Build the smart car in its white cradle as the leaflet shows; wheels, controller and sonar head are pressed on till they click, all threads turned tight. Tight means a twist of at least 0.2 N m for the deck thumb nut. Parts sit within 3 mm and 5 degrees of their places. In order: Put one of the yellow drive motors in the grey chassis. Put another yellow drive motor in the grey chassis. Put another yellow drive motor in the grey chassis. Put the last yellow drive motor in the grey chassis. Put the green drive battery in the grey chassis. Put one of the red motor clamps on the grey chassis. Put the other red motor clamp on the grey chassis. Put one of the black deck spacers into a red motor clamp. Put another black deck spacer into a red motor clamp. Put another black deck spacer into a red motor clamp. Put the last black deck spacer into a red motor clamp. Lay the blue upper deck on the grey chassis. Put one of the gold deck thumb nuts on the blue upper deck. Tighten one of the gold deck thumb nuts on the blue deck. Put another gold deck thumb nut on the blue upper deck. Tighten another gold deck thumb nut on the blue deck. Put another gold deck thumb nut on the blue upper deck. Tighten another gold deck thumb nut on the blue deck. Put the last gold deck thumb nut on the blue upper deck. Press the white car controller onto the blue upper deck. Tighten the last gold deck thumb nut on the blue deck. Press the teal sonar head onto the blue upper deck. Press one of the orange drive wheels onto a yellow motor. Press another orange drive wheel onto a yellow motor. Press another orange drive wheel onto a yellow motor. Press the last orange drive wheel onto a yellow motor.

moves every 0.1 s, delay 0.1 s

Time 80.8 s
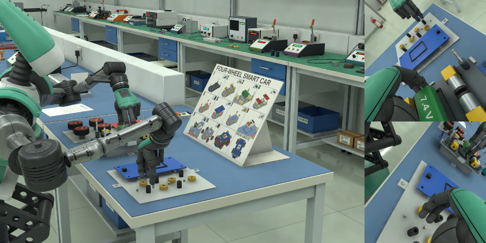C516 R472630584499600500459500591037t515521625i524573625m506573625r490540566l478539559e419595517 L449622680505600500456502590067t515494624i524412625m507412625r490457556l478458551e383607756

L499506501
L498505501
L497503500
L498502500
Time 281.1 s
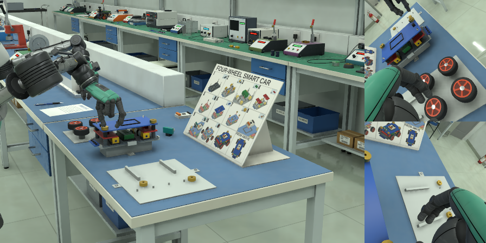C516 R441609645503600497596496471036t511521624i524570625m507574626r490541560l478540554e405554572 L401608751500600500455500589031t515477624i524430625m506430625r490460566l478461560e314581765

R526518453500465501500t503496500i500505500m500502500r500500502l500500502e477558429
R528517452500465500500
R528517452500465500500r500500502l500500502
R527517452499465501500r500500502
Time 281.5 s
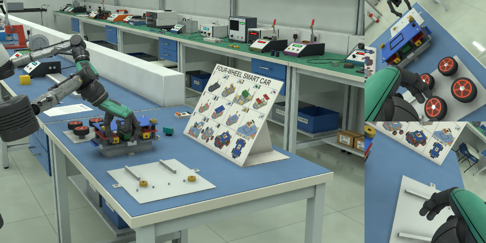C516 R451616626502600500598498520048t515515624i524578626m507579626r490541563l478540557e397575544 L401608751500600500455500589031t515477624i524430625m506430625r490460566l478461560e314581765

R527517452499466501500r500500502l501500502
R528517453499466500500r500500502
R527517454499467500500r500500502
R523518461499471500500l500500501
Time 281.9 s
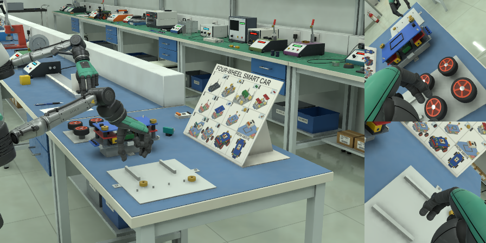C516 R462623607500600499578501562048t515515624i524578626m507579626r490541565l479539559e385588533 L401608751500600500455500589031t515477624i524430625m506430625r490460566l478461560e314581765

R517519470499477500500
R510516483500486499500
R505512492500493499500
R501506498
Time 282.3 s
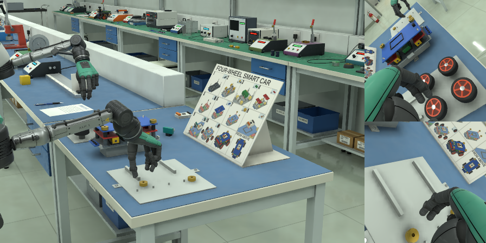C516 R468630597499600499558501581048t515515624i524578626m507579626r490541566l478539560e384589533 L401608751500600500455500589031t515477624i524430625m506430625r490460566l478461560e314581765

hold
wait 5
R500499500
hold
hold
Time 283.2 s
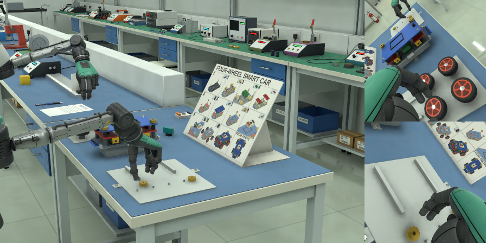C516 R468631596500600499558501582048t515515624i524578626m507579626r490541566l478539560e384589533 L401608751500600500455500589031t515477624i524430625m506430625r490460566l478461560e314581765

R499505499t500506500i500494500m500494500
R499511499t500511500i500488500m500488500
R499515499t500512500i500487500m500487500
R500514500t500511500i500494500
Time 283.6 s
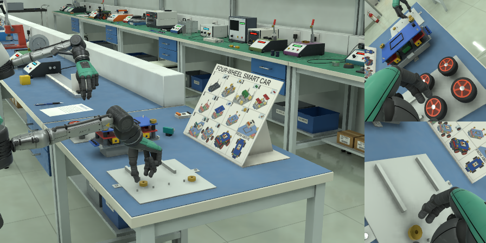C516 R468634596500600499557501582032t515523624i524569626m507570626r490541566l478539560e384590532 L401608751500600500455500589031t515477624i524430625m506430625r490460566l478461560e314581765

R500511500t500503500i500495500m500494500
R500507500t500503500
Rt500502499i499497499m499498499
Rt501508498i499497499m499497498r500500498l501500498
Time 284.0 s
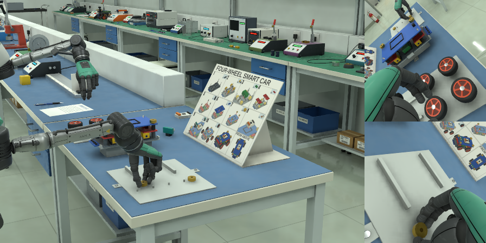C516 R468638596500600499557501582020t515528625i524564626m507563626r490541566l478539560e384590532 L401608751500600500455500589031t515477624i524430625m506430625r490460566l478461560e314581765

Rt501512496i499495498m500496497r500500497
Rm500496498r500500497l501500497
Rt501512497i499493498m500495499r500500497
Rr500500497l500500498
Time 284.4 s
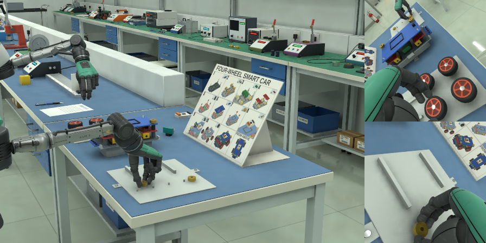C516 R468638596500600499557501582017t515531623i524564625m506562625r490541563l479539557e384590532 L401608751500600500455500589031t515477624i524430625m506430625r490460566l478461560e314581765

Ri499492498m500494498r500500497l500500498
Rr500500497l500500498
R500498500t501512497r500501497l500501498
R500495500t501513496l500501498
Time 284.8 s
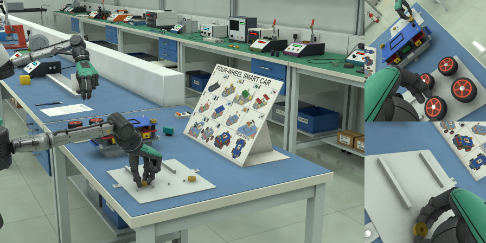C516 R468638596500600499557501582017t515531624i524563625m506561625r490540559l479540554e384590532 L401608751500600500455500589031t515477624i524430625m506430625r490460566l478461560e314581765

R500489500t501514496r500501498l500501498
R499483500r500501498l500501498
R498476502500499500500
R496471506500496500500t502514496i499492498r500501499l500501499
